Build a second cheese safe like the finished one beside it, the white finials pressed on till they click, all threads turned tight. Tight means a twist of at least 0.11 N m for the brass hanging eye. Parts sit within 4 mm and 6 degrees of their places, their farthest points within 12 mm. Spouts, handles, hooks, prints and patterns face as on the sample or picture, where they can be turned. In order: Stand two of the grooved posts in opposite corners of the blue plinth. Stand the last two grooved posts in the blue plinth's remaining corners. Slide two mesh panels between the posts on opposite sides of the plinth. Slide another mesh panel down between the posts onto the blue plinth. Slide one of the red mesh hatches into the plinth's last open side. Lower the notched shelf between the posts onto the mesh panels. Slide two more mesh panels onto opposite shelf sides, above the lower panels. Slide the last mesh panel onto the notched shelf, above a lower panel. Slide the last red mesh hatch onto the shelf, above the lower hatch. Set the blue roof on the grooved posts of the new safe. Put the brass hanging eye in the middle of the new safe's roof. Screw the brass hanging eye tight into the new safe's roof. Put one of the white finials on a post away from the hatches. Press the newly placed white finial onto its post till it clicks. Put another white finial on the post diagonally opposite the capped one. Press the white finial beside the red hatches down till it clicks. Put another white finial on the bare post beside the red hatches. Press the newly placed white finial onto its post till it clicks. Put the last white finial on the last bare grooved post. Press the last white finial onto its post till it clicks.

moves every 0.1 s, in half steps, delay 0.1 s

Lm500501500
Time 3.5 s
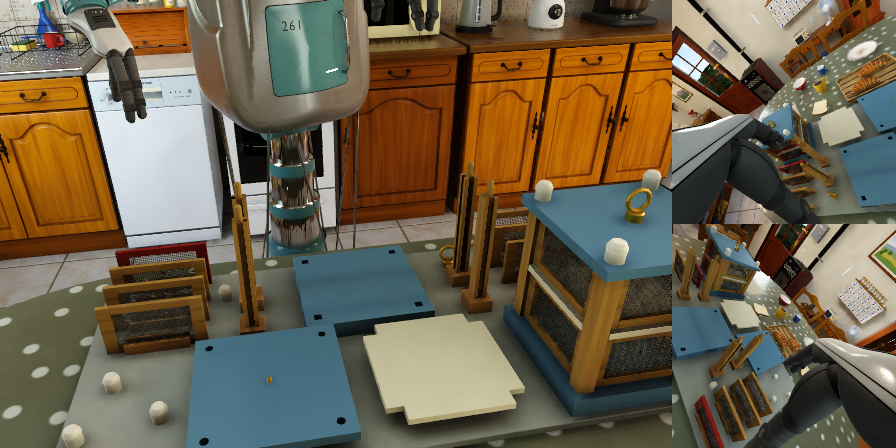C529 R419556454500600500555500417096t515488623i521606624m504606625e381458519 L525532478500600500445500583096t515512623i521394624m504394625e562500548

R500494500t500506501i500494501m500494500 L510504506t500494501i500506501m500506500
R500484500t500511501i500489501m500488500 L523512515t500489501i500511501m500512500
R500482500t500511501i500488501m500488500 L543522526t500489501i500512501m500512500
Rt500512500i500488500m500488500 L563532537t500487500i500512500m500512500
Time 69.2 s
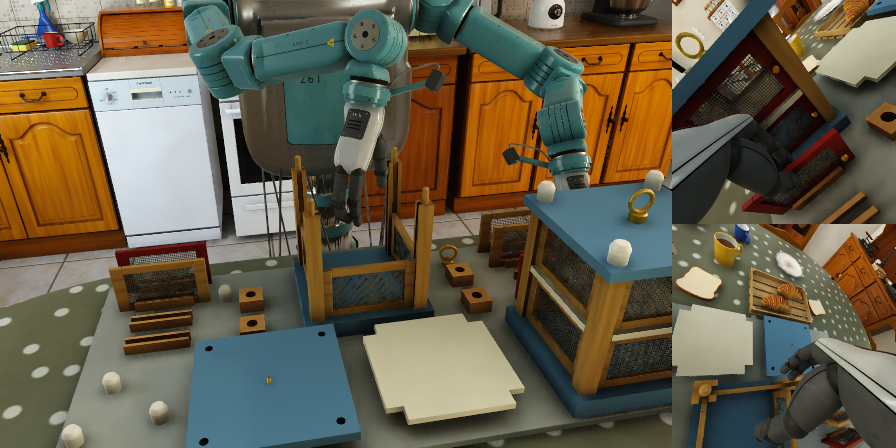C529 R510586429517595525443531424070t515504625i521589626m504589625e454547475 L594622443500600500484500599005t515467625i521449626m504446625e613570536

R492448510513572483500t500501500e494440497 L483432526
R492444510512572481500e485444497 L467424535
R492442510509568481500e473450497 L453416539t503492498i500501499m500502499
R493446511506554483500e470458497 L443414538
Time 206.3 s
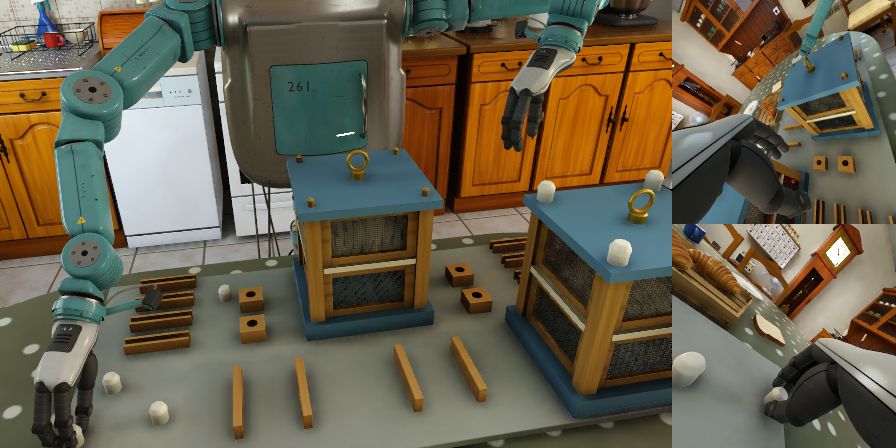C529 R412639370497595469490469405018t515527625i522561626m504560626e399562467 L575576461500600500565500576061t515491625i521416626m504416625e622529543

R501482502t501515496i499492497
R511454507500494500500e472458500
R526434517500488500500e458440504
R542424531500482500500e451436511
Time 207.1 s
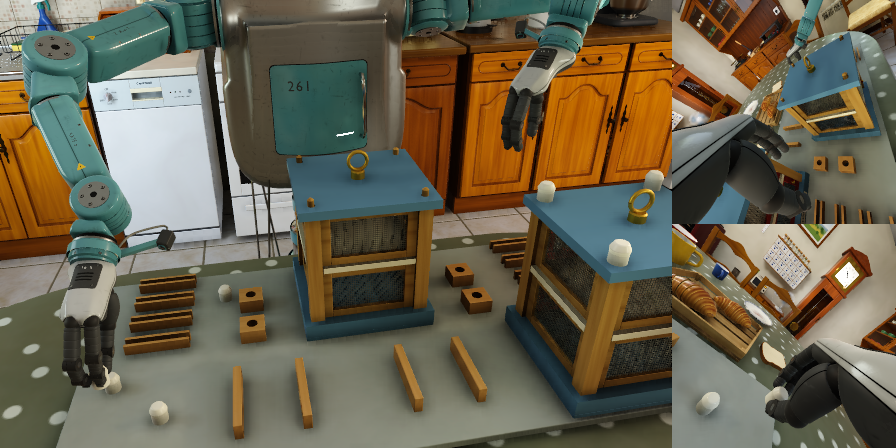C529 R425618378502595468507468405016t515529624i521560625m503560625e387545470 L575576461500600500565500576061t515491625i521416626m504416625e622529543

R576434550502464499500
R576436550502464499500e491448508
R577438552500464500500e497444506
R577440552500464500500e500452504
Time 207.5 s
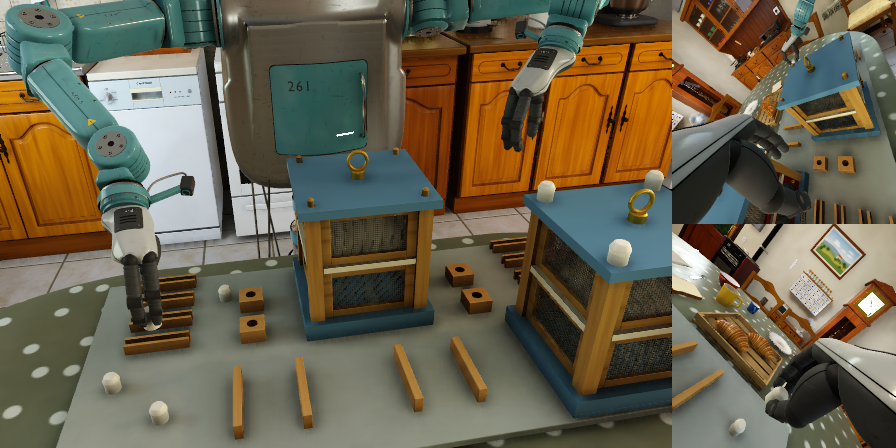C529 R441604389510595470530469410016t515529624i521560625m503560625e382535472 L575576461500600500565500576061t515491625i521416626m504416625e622529543

R578442554502464499500e502462503
R580444553502464499500e509460499
R580444553500464500500e513462495
R581446555500466500500e520462495
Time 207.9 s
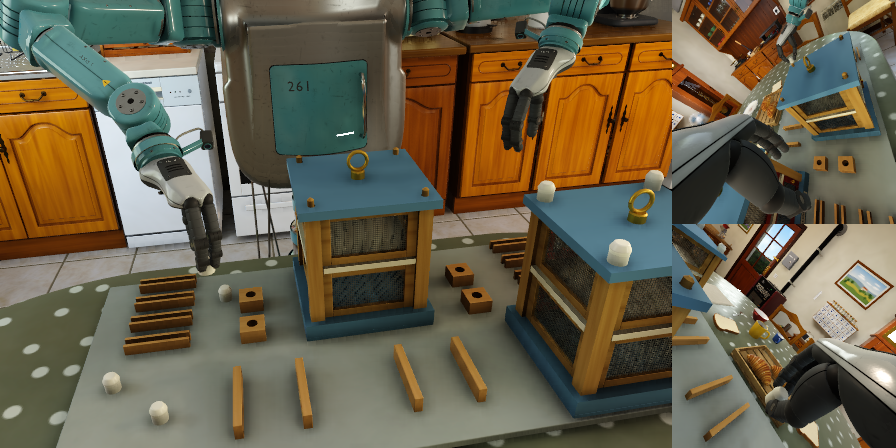C529 R458591401517595474553469421016t515529624i521560625m503560625e383526473 L575576461500600500565500576061t515491625i521416626m504416625e622529542

R584448555502468499500e525464492
R584452555502472499500e531468489
R583458554502474499500
R576466550500478500500
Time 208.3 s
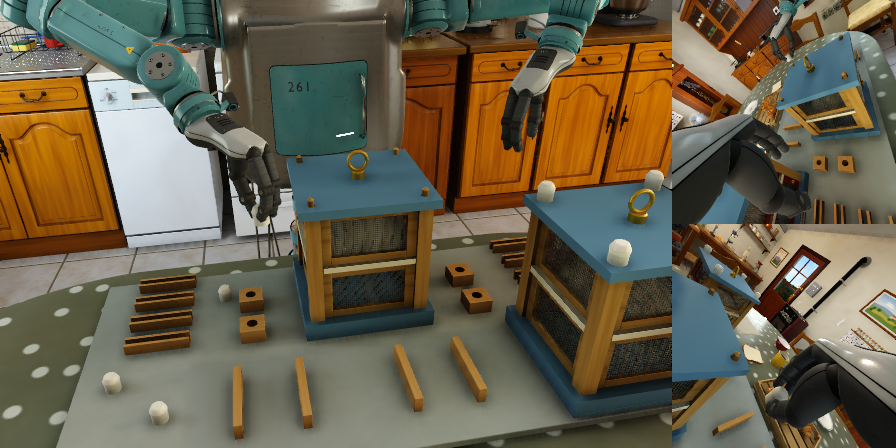C529 R478579415523595479571469437016t515529624i521560625m503560625e390516471 L575576461500600500565500576061t515491625i521416626m504416625e622530543

R563480544500484500500
R540498528
R519512512502496499500
R506512503
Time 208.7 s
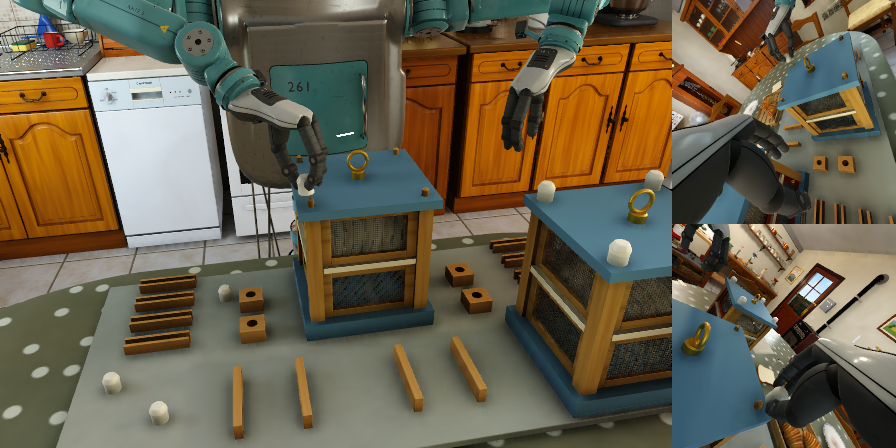C529 R489576422525595481577469444016t515529624i521560625m503560625e394515469 L575576461500600500565500576061t515491625i521416626m504416625e622530543

hold
R500500500
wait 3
Rt500513497
R497500499
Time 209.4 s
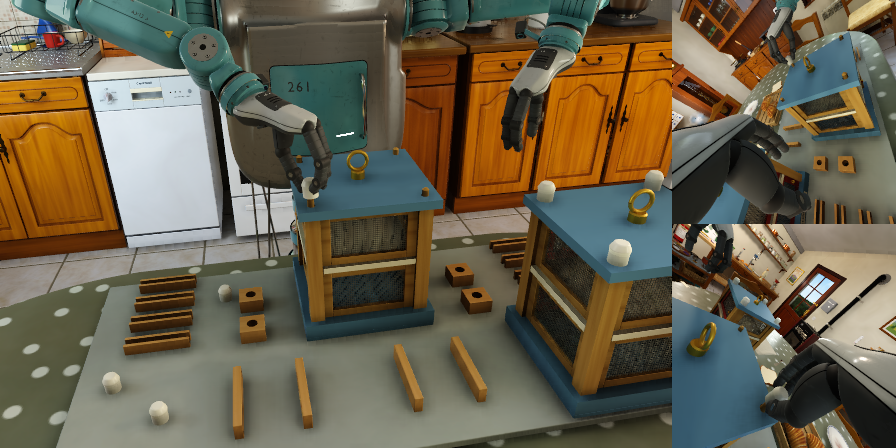C529 R490577423525595482577469445016t515529624i521560625m503560625e394516469 L575576461500600500565500576061t515491625i521416626m504416625e622530543

hold
hold
hold
R504502502501500502500
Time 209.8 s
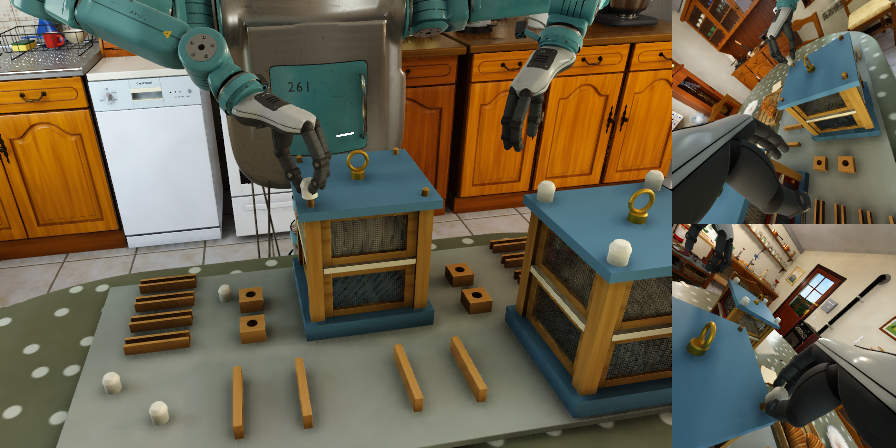C529 R489577423525595482577469445016t515529625i521560625m503560625e394516469 L575576461500600500565500576061t515491625i521416626m504416625e622530543

R504504502502500503500
R503508501502500503500
R500514500
R500518500
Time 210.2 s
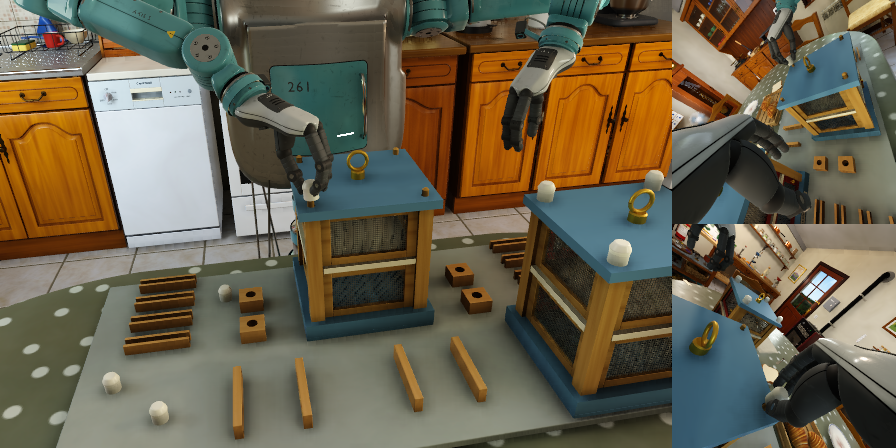C529 R490579423523596483578471444016t515529625i521560625m503560625e395516468 L575576461500600500565500576061t515491625i521416626m504416625e622530543

R500518500
R500510500
hold
hold
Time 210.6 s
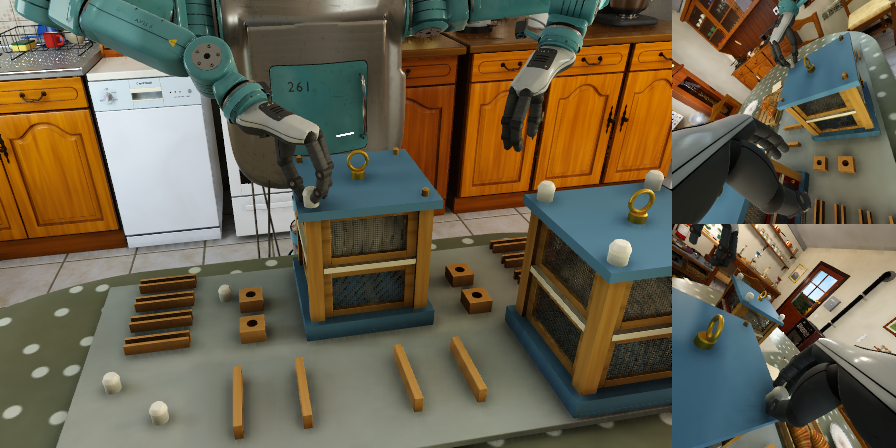C529 R490581423523596483578471444016t515530624i521561625m503560625e395518468 L575576461500600500565500576061t515491625i521416626m504416625e622530543

hold
Rt500507498i500496499m501498499
Rt500499500i500499500m500499500
Ri500501500m500501500
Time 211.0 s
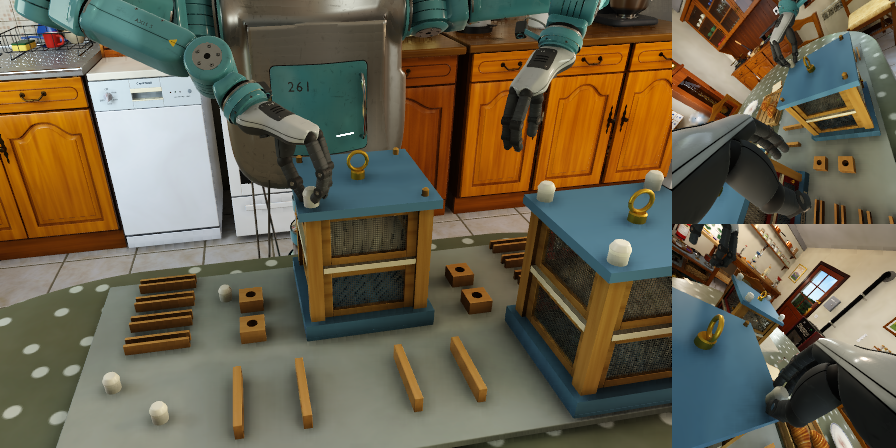C529 R490581423523596483578471444017t515529624i521561625m504561625e395518468 L575576461500600500565500576061t515491625i521416626m504416625e622530543

Rt500498500i500502500m500502500
Rt500498500i500502500m500502500
Rt500497500i500503500m500503500
Rt500494500i500506500m500507500
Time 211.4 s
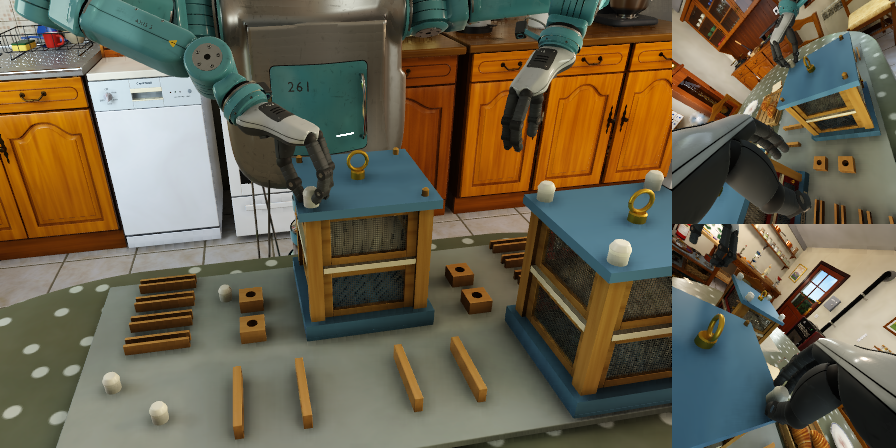C529 R490581423523596483578471444021t515527624i521564625m504563625e395518467 L575576461500600500565500576061t515491625i521416626m504416625e622530543

Rm500506500
Rt501494500
Rt501495500
hold
R500500500
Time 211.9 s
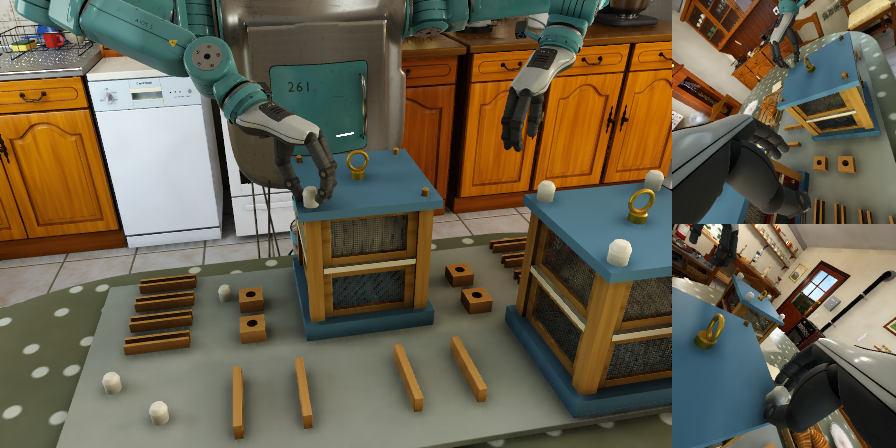C529 R490581423523596483578471444031t515523624i521569625m503569625e395518467 L575576461500600500565500576061t515491625i521416626m504416625e622530543

R500496500
R500488500m501500500
R500476500t500500501e504474507
R500464500t500503500
R507462496501500502500
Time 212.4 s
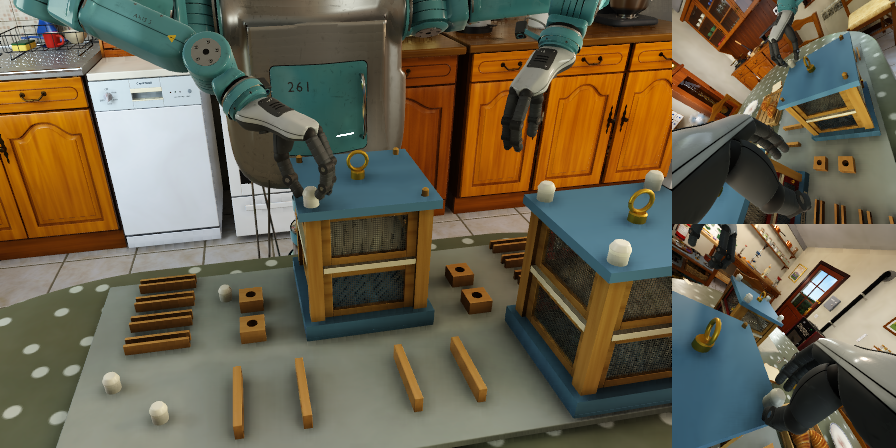C529 R490578423523596483578471444033t515521624i521569625m504569625e396513469 L575576461500600500565500576061t515491625i521416626m504416625e622529543

R515468486502500503500e523472500
R519482482503500505500e525490492
R518498483503500505500
R512508488
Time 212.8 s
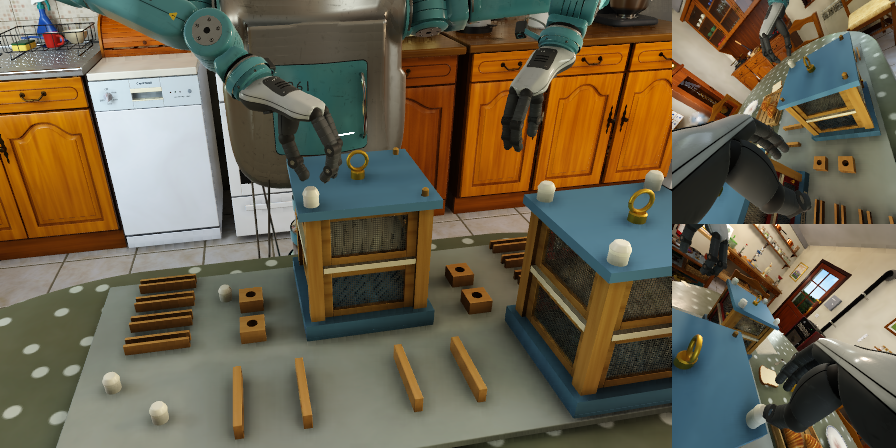C529 R492572421521597485579474444031t516524624i521569625m504569625e399510469 L575576461500600500565500576061t515491625i521416626m504416625e622529543

hold
hold
hold
R500506500
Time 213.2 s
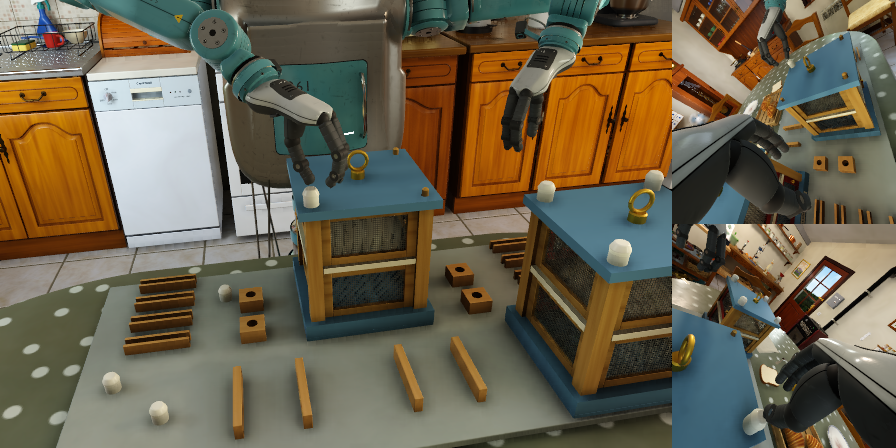C529 R494573419520597485579475444030t516524624i521569625m504569625e402510467 L575576461500600500565500576061t515491625i521416626m504416625e622529543

R500512500
R498518501
R499522503
R498528501501500502500
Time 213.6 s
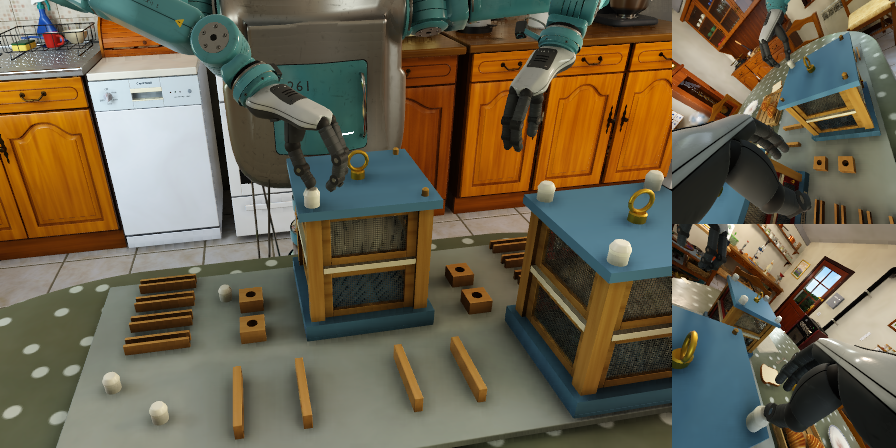C529 R494575420520597485579475444028t515526623i521569625m504569625e402511467 L575576461500600500565500576061t515491625i521416626m504416625e622529543

R497534499
R499536498t500494502
R499540498t500492503
Rt500489504
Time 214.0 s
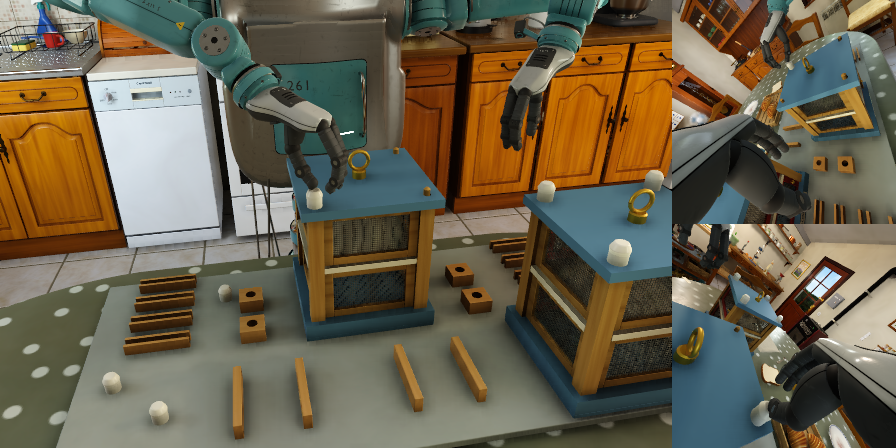C529 R493576420520597485579475444022t514532622i521569625m504569625e401512467 L574576461500600500565500576061t515491625i521416626m504416625e622529542

Rt501487504
R503502494500500500500t502484505
R501504495t502482504
Rt502484503i500501500
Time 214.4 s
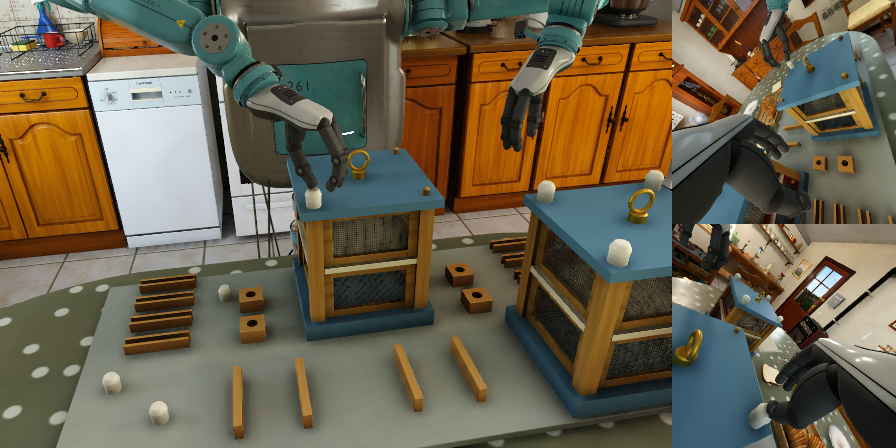C529 R494575420520597485579475444028t515526625i521569625m504569625e402512467 L575576461500600500565500576061t515491625i521416626m504416625e622529543

Rt501488501
hold
R498512497
hold
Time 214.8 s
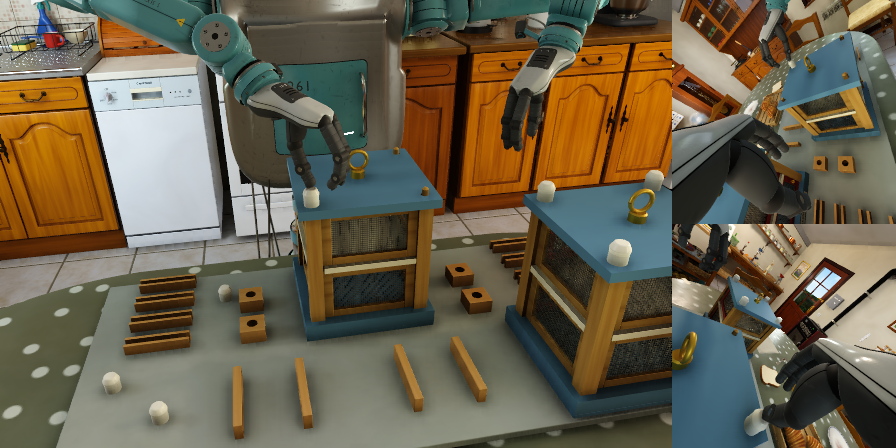C529 R494574420520597485579475444033t516522625i521570625m504569625e401512467 L575576461500600500565500576061t515491625i521416626m504416625e622529543

R497508499
R497508499t500492500
R499506498t500493500
R499504498t500495500
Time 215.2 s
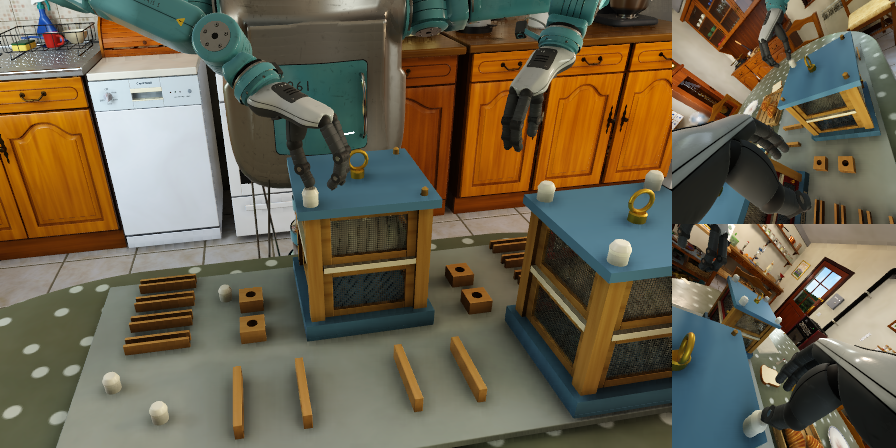C529 R494574420520597485579475444034t516520625i521570625m504569625e402512467 L575576461500600500565500576061t515491625i521416626m504416625e622529543

R497502499t500493500i500502500m500503500
R497492499t500489499i500507500m500508500
R497482499t500489499
R491472496500502500500t499497499
R476474491501504502500t499505500e488480514
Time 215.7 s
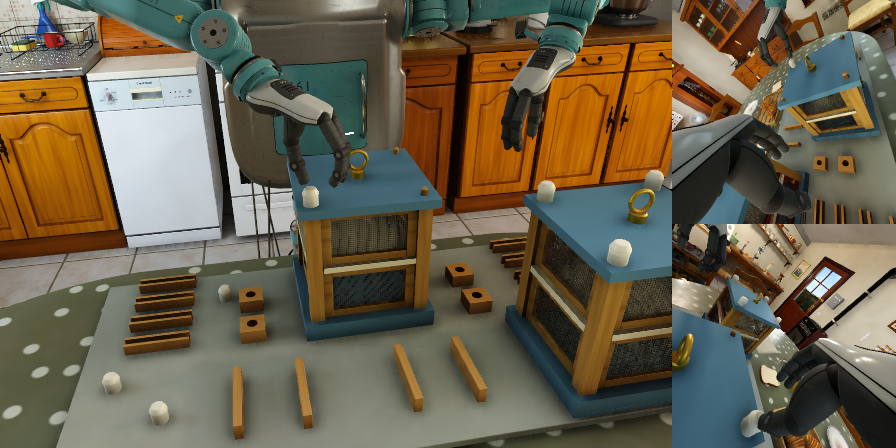C529 R494572420520597485579475444050t516511625i521575625m504575626e401511467 L575576461500600500565500576061t515491625i521416626m504416625e622529543

R450494483502510503500e474492515
R428518475504514502500t500505500e454522513
R413540470505518504500e443542513
R406554467506522506500e452540512
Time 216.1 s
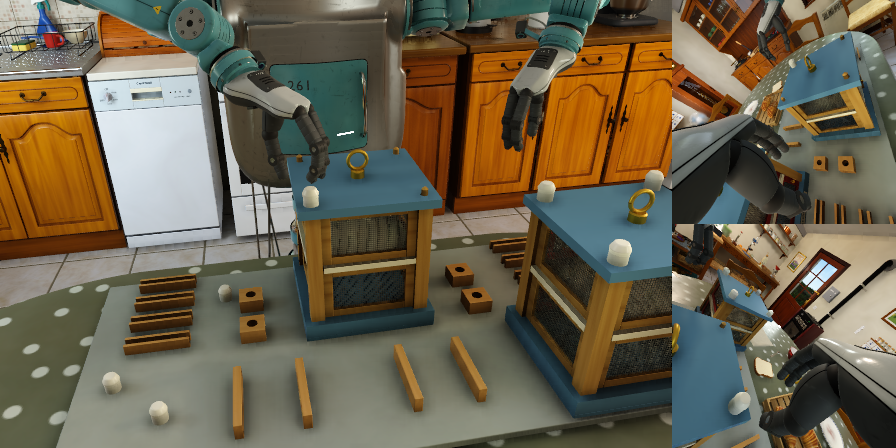C529 R484571416518597485575477438047t515515625i521577625m504577626e395510470 L575576461500600500565500576061t515491625i521416626m504416625e622529543

R407560469506526506500t500501500e456546512
R410564469506528506500e459546513
R410566469507530508500
R410568469509532507500
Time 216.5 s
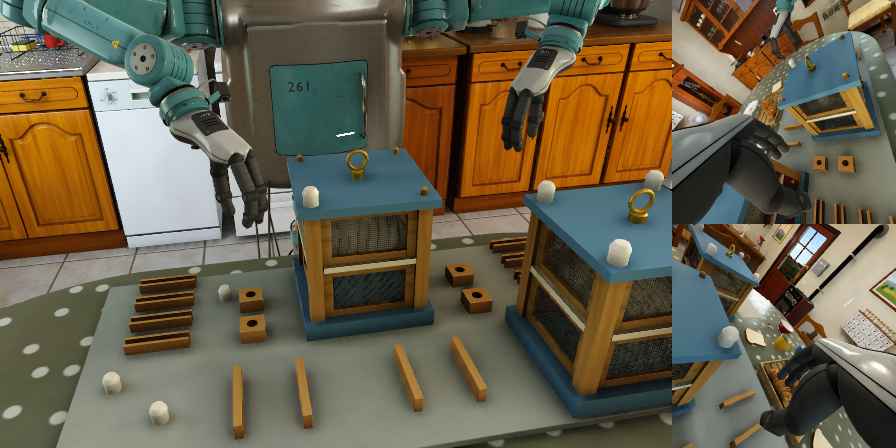C529 R464583409511598487564483425046t515516624i521577625m504577626e385520473 L575576461500600500565500576061t515491625i521416626m504416625e622529543

R412570468508532505500
R415572469508530505500e482544506
R416574471508530505500
R416574471508530505500
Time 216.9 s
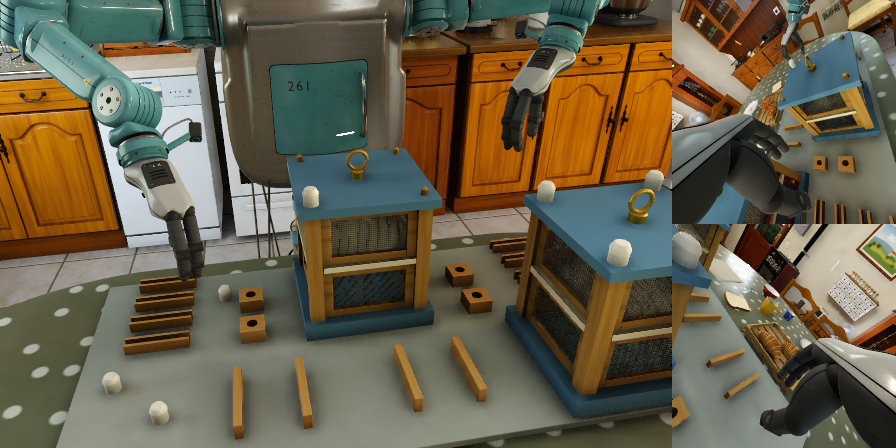C529 R445598403505600491545490411046t515516624i521577625m504577626e381528475 L575576461500600500565500576061t515491625i521416626m504416625e622529543

R418576471509528504500
R420578470508526502500
R425580472506522503500
R433578477504518502500
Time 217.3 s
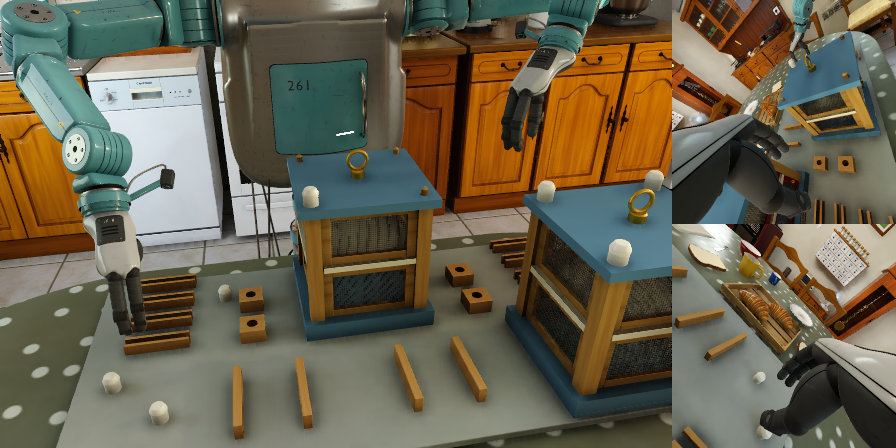C529 R425617396501600498524498403046t515516624i521577625m504577626e381538473 L575576461500600500565500576061t515491625i521416626m504416625e622529543

R453566483503512501500
R474550492503508501500
R491526496
hold
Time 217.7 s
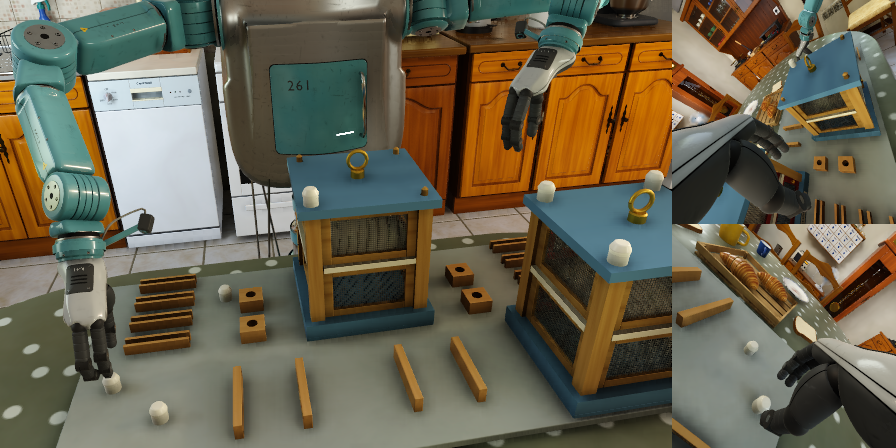C529 R417629393500600501516501401046t515516624i521577625m504577626e383543472 L575576461500600500565500576061t515491625i521416626m504416625e622529543

hold
R500500500
R500502500t500503500i500497500m500497500
R500516500t500505500i500495500m500495500
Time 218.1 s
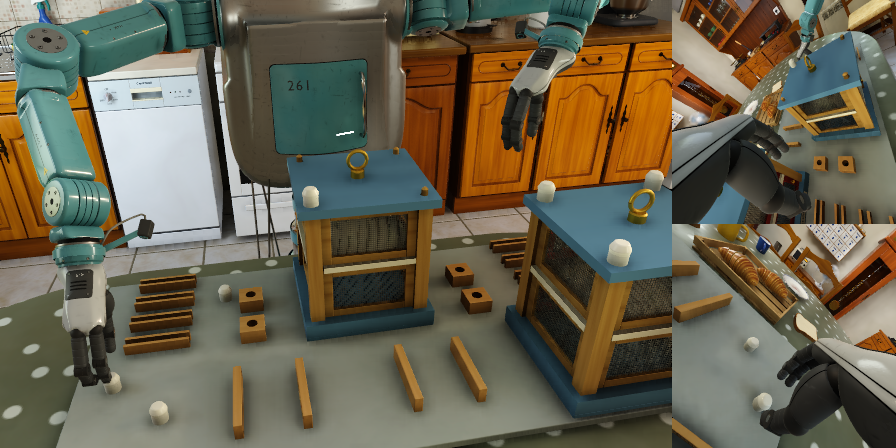C529 R416630393500600501516501401045t515517624i521577625m504577626e384544472 L575576461500600500565500576061t515491625i521416626m504416625e622529543

R502532499i500495500m500495500
R502540499498498501500t500505500i500495500m500495500
R500538500t500504500i500495500m500495500
R500528500t500504500i500495500m500495500
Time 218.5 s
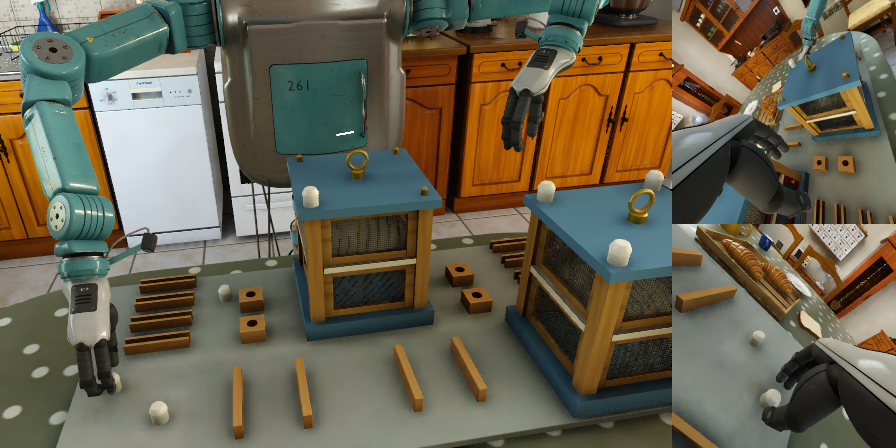C529 R416637393500600500517500401033t515522625i521570625m504570626e386549471 L575576461500600500565500576061t515491625i521416626m504416625e622529543

R500516500t500504500i500495500m500495500
R500506500t500505500i500495500m500495500
Rt500505500i500495500m500495500
Rt500505500i500495500m500494500
